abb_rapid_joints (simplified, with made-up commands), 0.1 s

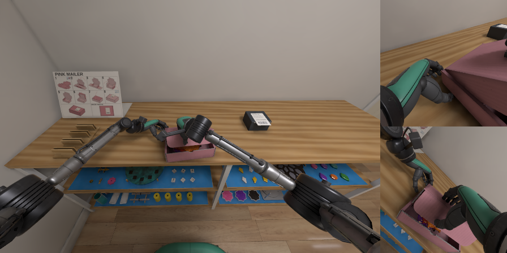R joints 47 21 -57 108 12 -76 47, 517 33 140, 22 7 -97, 93 28 23, 60, tips 15 9 124, 21 85 125, 4 84 125, -13 81 122, -27 83 110. L joints 47 34 -44 66 88 -43 -4, 619 144 44, -7 -57 -82, -96 25 -9, 63, tips 15 -8 125, 21 -86 126, 4 -86 125, -12 -86 121, -27 -89 109. Torso joints 285. Base. Head 0 37. Camera 122 0 547, 74 0 -67, 0 -100 0
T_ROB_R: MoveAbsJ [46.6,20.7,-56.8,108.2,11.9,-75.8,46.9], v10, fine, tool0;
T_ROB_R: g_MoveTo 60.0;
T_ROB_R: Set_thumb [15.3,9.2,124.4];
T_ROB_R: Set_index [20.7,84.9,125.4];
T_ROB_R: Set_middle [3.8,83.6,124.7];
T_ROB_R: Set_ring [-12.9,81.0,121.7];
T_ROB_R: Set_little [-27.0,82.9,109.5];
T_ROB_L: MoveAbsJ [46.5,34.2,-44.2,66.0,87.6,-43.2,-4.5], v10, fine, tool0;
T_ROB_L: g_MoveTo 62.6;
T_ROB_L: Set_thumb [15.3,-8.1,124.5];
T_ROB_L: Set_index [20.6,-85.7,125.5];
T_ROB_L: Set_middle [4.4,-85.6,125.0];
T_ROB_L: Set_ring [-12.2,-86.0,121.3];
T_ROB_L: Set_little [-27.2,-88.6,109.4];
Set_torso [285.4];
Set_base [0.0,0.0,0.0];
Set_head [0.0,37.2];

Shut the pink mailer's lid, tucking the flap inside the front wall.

T_ROB_R: MoveAbsJ [46.0,20.7,-57.3,106.5,10.1,-72.8,47.2], v100, fine, tool0;
T_ROB_R: g_MoveTo 43.8;
T_ROB_R: Set_thumb [15.5,16.4,124.3];
T_ROB_R: Set_index [20.7,83.2,125.4];
T_ROB_R: Set_middle [3.8,82.7,124.7];
T_ROB_R: Set_ring [-12.9,79.8,121.7];
T_ROB_R: Set_little [-27.1,83.0,109.5];
T_ROB_L: MoveAbsJ [46.6,34.1,-44.2,65.8,87.6,-43.2,-4.6], v10, fine, tool0;
T_ROB_L: g_MoveTo 62.3;
T_ROB_L: Set_thumb [15.2,-8.4,124.5];
T_ROB_L: Set_index [20.6,-86.5,125.2];
T_ROB_L: Set_middle [4.4,-85.6,125.4];
T_ROB_L: Set_ring [-12.2,-85.9,120.8];
Set_base [0.1,0.0,0.0];
Set_head [0.1,37.2];
